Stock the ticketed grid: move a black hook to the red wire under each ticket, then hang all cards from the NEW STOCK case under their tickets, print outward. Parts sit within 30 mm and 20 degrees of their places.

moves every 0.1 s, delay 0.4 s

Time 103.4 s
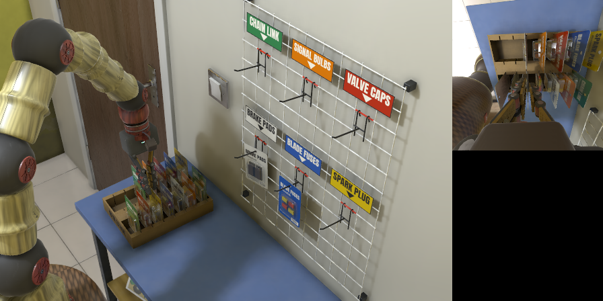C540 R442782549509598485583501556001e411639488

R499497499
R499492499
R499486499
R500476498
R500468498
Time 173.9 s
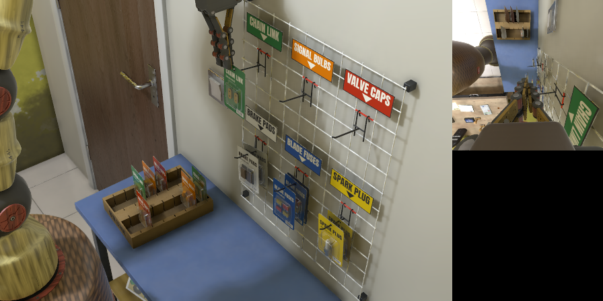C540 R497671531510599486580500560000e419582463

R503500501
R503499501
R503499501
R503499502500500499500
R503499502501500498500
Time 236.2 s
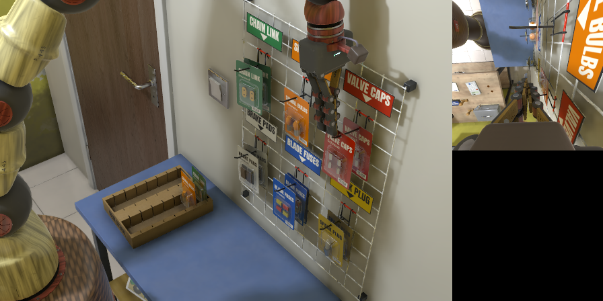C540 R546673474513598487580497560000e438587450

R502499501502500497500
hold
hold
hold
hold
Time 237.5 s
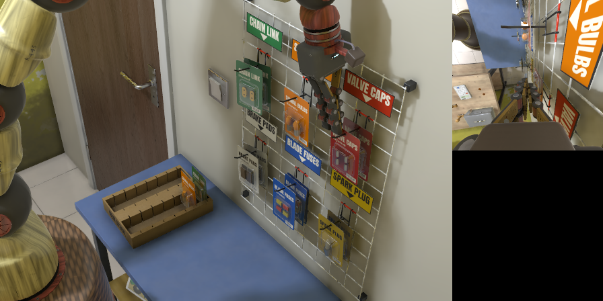C540 R548673476520598492580488559000e435586448

R499493499
R498487498500500500505
R496484497500500500504
R493484494
R485489488
R476495481
R466500476
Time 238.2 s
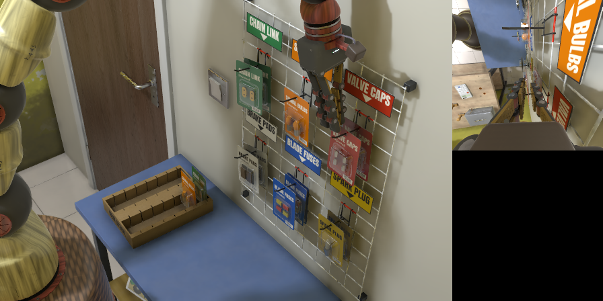C540 R548670476520598492580489559015e435585448

R461502475
R461508485
R466515499
R471524515
R474531527499500502500
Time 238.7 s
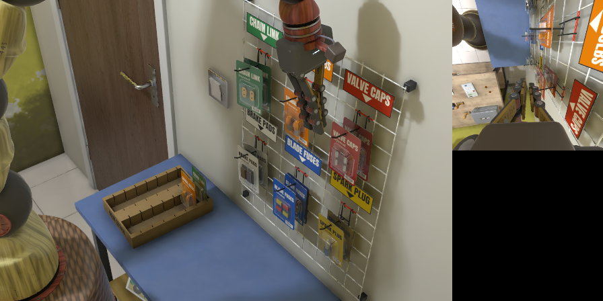C540 R534668466520598493579488559006e420580442

R474534533499501502500
R473533533
R471532532500500502500
R471532531500500502500
R473533531
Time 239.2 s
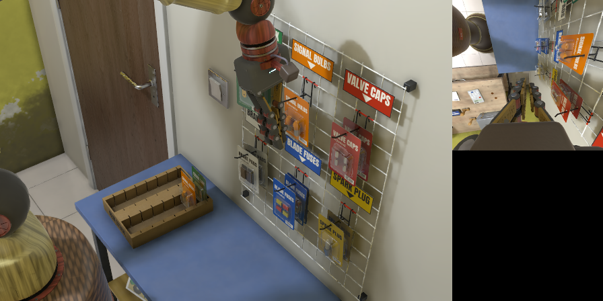C540 R518682475519598491580490559006e413579443

R474534532500501501500
R474534532500501502500
R474534532
R473533532500501502500
R473533532
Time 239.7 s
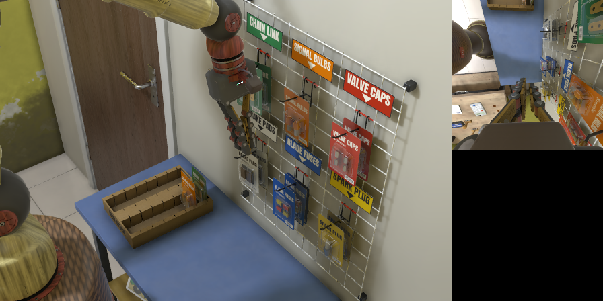C540 R503701493517598489581492558006e415582449

R474533532500500502500
R474533532
R474533532501501502500
R474533532
R474533532500500501500
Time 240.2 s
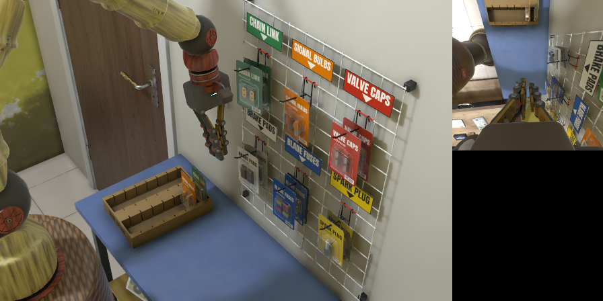C540 R490718510515598487582495557006e419586459

R473533532500500501500
R474533532
R475533532501501502500
R477534533
R481534535500500501500
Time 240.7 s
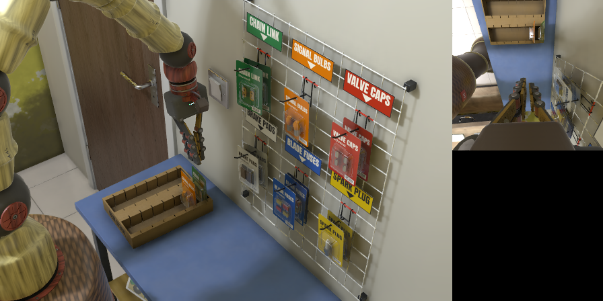C540 R475739530512598486582498557006e423597479

R488535537
R494534538
R499531535
R502526530
R503518521
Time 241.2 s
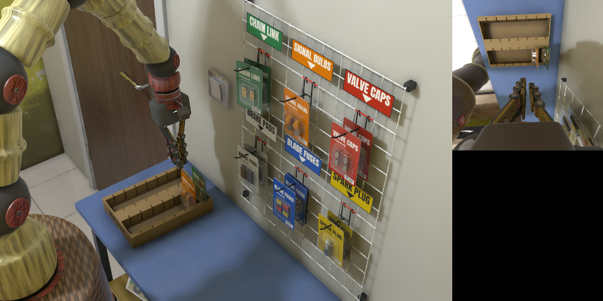C540 R464759550511598484583500556006e425611499

R503509512
R502502505
hold
hold
hold
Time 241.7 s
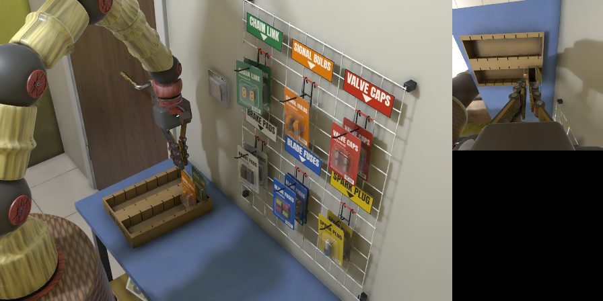C540 R464772564510598484583500556006e427624511

hold
R501498499
hold
hold
hold
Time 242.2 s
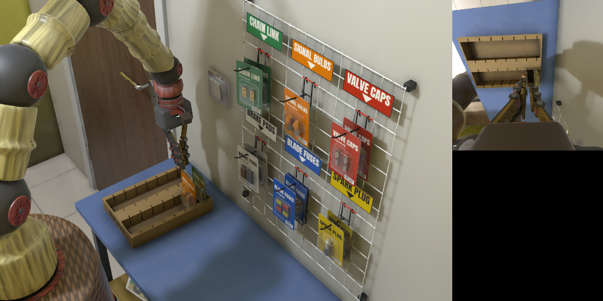C540 R464773565510598485583500556006e427625511

R498502497501500500511
R497507497
R497512497
R499515498
R500514498
R500511498
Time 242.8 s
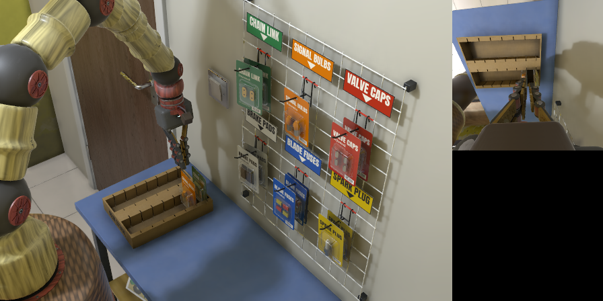C540 R464774564510598486583500556006e428625511

R500505499
hold
hold
hold
R499498499500500500483
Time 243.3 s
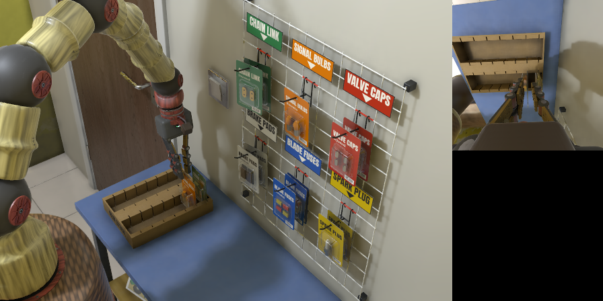C540 R464781564510598486583500556017e429630514

hold
hold
hold
hold
hold
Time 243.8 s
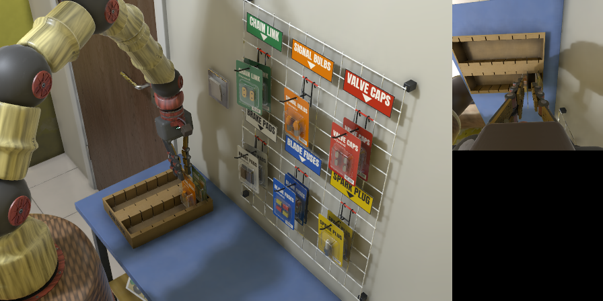C540 R464781564510598486583500556017e429630514

hold
hold
hold
hold
hold
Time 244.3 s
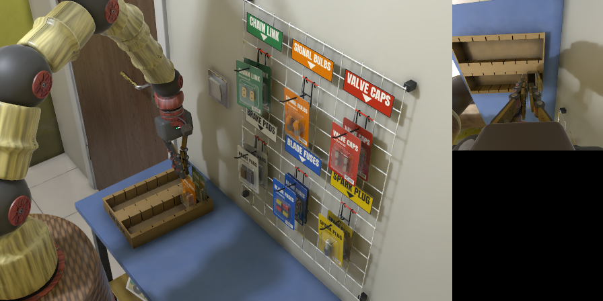C540 R464781564510598486583500556001e429630514

R499493499
R499486499
R500476499
R500469498
R499464498
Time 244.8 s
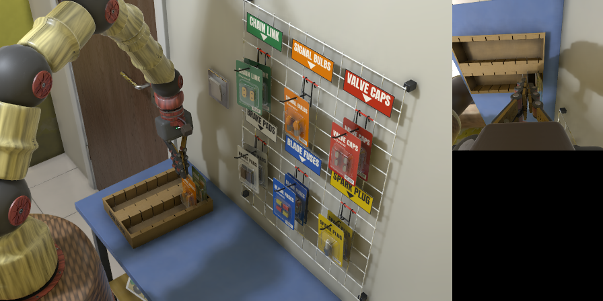C540 R464781564510598486583500556000e429630514

R499461498
R500455498
R500450497
R499449491
R497453482
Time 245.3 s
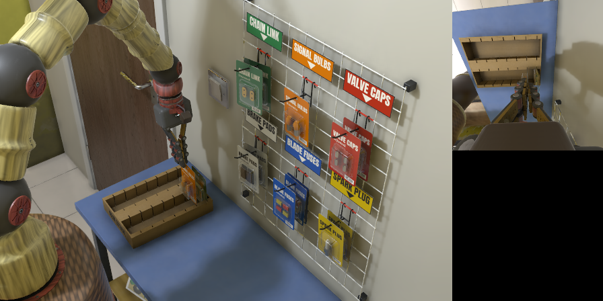C540 R464767564510598486583499556000e426619507

R496458470
R497464461
R503466458
R510466459
R517465463499499500500
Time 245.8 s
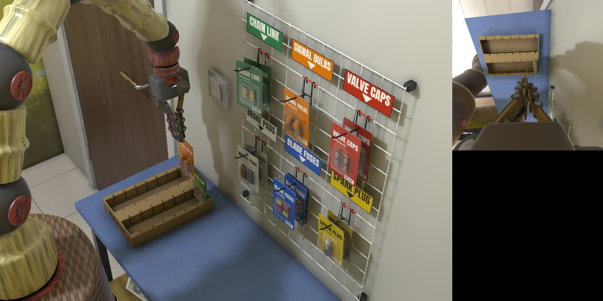C540 R464742559511599487583499556000e420603493

R522465467
R524464468
R524464467499499500500
R524464467
R524464467
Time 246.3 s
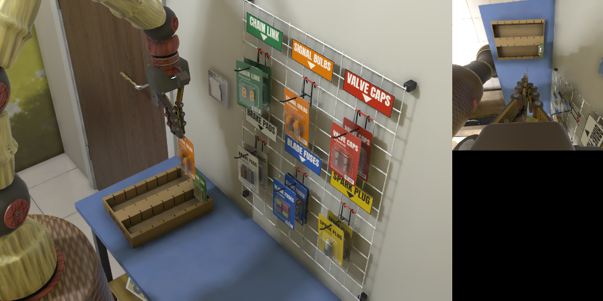C540 R467725540511599487582499557000e417592477

R524463467499499500500
R524464467
R524464467
R524464467499499499500
R524463467
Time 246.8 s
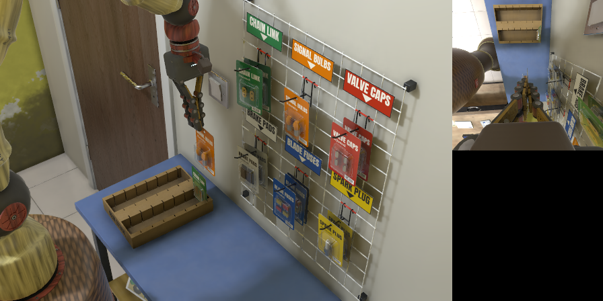C540 R482705521510599487582499558000e414584459

R524463467500499500500
R525465469
R526467472
R527472481499499499500
R528478491
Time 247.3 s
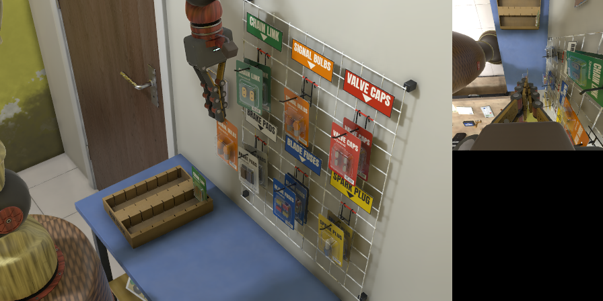C540 R494686504510599487580499559000e411580449

R529486502
R527492510
R521497510
R512498507
R504497502
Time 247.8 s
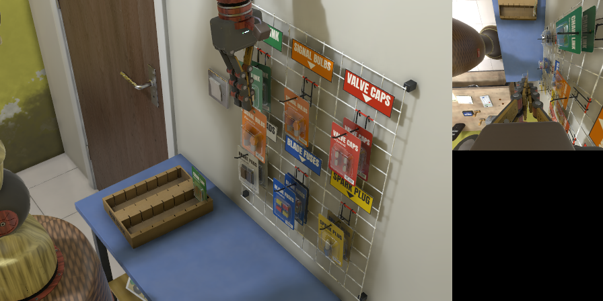C540 R509671495510599487580499560000e416580449

hold
hold
hold
hold
hold
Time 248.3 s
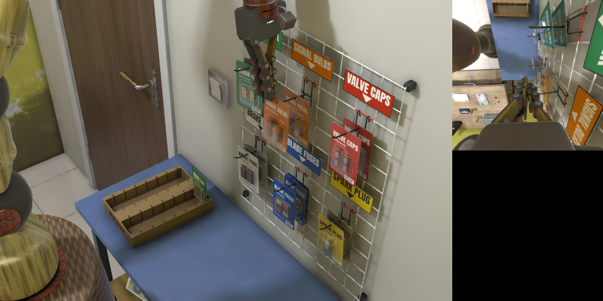C540 R517670499511599487580500560000e421581453

R500499498
hold
hold
hold
hold
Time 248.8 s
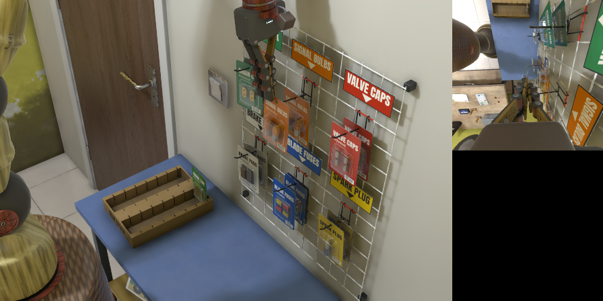C540 R518670499511599487580499560000e422582453

R500499499
R500499500
R501499501500501500500
R502499501
R503499501
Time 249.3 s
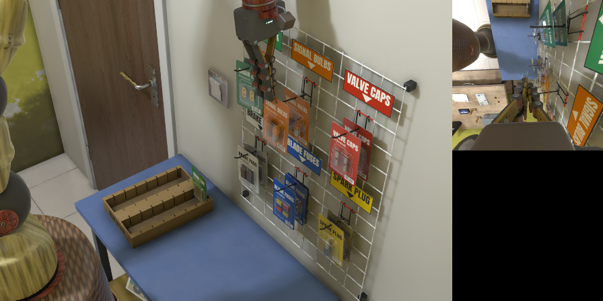C540 R517670499511599487580499560000e422582453

R503499501
R503500501
R503501500
R503502500
R502501501
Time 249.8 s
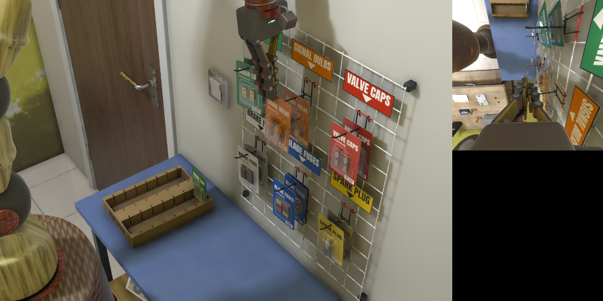C540 R519671501511599487580499560000e424582454

R502500501
R503500501
R503500501
R503500501
R503499501
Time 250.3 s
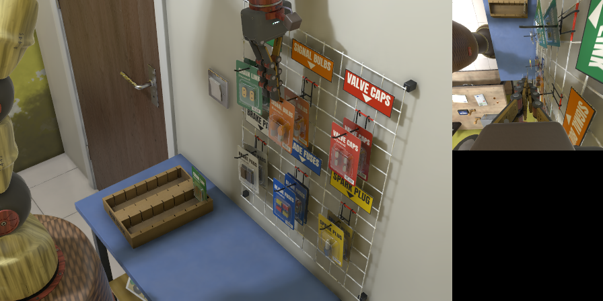C540 R521672502511599487580499560000e426583456

R503499501500500499500
R503499501501500498500
R503499502502500497500
R503499501503500497500
R503499501503500496500
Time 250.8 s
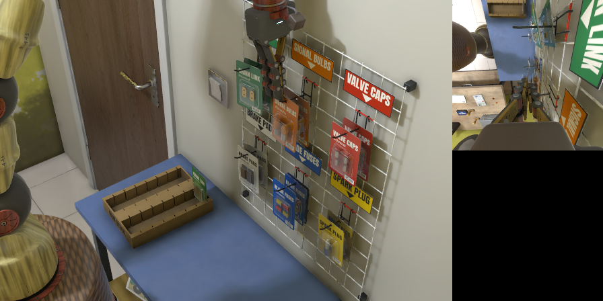C540 R523673504511599487580499560000e428584457

R504499501503500496500
R503499501503500497500
hold
hold
hold
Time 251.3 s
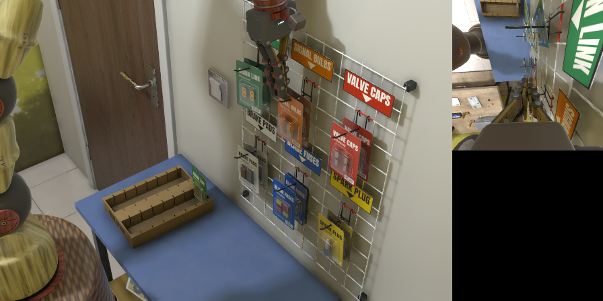C540 R525673505516598490580492560000e426584456

hold
hold
R498498497
hold
R498498497
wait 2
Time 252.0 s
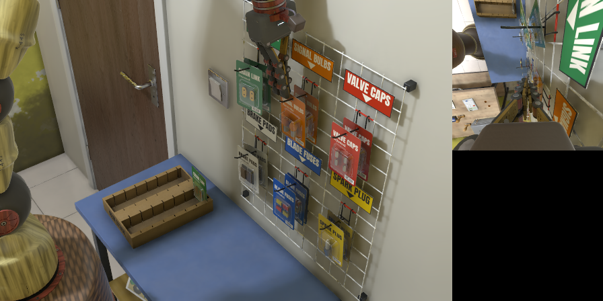C540 R526673506518598492580490559000e426583455

R499498499500500500510
hold
hold
R499493498500500500506
R499487497
R498483496
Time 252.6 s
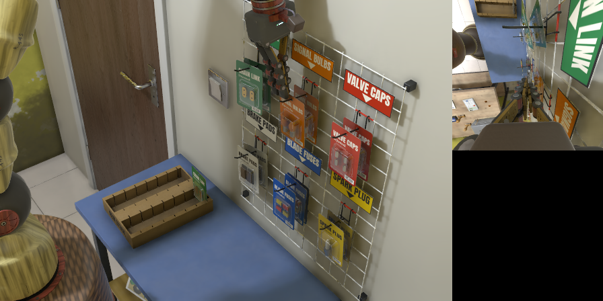C540 R525673506518598492580490559000e425583455

R494484494
R485489488
R476496481
R467499475
R461502474
